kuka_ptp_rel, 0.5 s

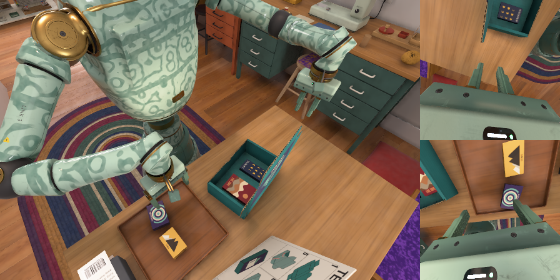R joints 40 58 -56 124 92 -107 98, 360 -259 125, 6 3 -100, -12 -99 -4, 98. L joints 68 30 -54 83 115 -130 0, 534 189 234, -1 -10 -99, -100 -1 1, 30. Torso joints 393. Base. Camera 630 -404 746, -39 47 -79, 77 63 0

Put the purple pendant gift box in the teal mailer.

R: PTP_REL {A1 -8.70, A2 6.27, A3 0.62, A4 -3.54, A5 -8.17, A6 11.99, A7 5.92}
L: PTP_REL {A1 -0.01, A2 0.06, A3 0.00, A4 0.09, A5 0.03, A6 0.00, A7 0.04}
